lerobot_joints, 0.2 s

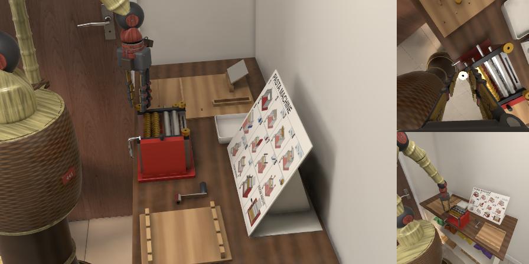R joints -39 -9 43 114 -1 32 132, 328 239 160, 0 -1 -100, 100 -3 0, 32. Torso joints 272. Base. Camera 1177 -1131 1026, -37 77 -52, 91 40 -5
{"j1.pos": -39.2, "j2.pos": -8.7, "j3.pos": 42.7, "j4.pos": 114.0, "j5.pos": -1.2, "j6.pos": 32.2, "j7.pos": 132.1, "grip.pos": 24, "t1.pos": 272.3, "forward.pos": 0.0, "left.pos": 0.0, "turn_left.pos": 0.0}

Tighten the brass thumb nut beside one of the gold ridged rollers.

{"j1.pos": -39.1, "j2.pos": -8.8, "j3.pos": 42.5, "j4.pos": 114.4, "j5.pos": -0.9, "j6.pos": 31.7, "j7.pos": 102.3, "grip.pos": 24, "t1.pos": 272.3, "forward.pos": 0.0, "left.pos": -0.1, "turn_left.pos": 0.0}
